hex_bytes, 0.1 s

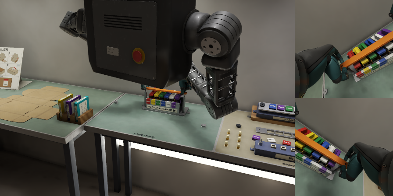R 201 531 1347, 1 100 1, 37 -1 93, 7, tips 18 31 107, 18 61 108, 7 45 63, -10 42 56. L -8 532 1430, 1 100 0, -37 1 -93, 7, tips 17 -30 107, 18 -61 108, 6 -45 63, -10 -43 56. Base. Camera 650, 0 38 93, 100 0 0

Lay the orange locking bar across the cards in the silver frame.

7FB800813800800800FFF8008008008008008008008008008008008007FF7FF814800800800FFF800800800800800800800800800800800800800800800
